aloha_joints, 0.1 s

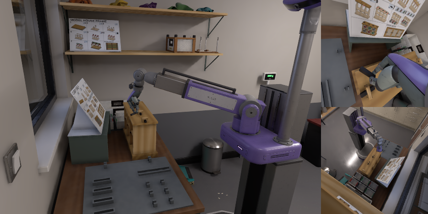R joints 29 103 147 -6 -90 23, 611 -310 317, -24 30 -92, 55 -74 -39, 0, tips 15 42 121, 16 63 122, 7 32 71, -8 29 64, -17 31 56. Torso joints 710. Base. Camera 821 924 757, -27 -91 -31, -96 28 3
[0.507, 1.789, 0.147, -0.110, -1.569, 0.405, 0.00, 0.015, 0.042, 0.121, 0.016, 0.063, 0.122, 0.007, 0.032, 0.071, -0.008, 0.029, 0.064, -0.017, 0.031, 0.056, 0.710, 0.000, 0.000, 0.000]

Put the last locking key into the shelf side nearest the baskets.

[0.595, 1.807, 0.171, 0.009, -1.555, 0.173, 0.00, 0.016, 0.054, 0.116, 0.017, 0.049, 0.119, 0.007, 0.033, 0.071, -0.008, 0.029, 0.063, -0.016, 0.031, 0.057, 0.710, 0.000, 0.000, 0.000]
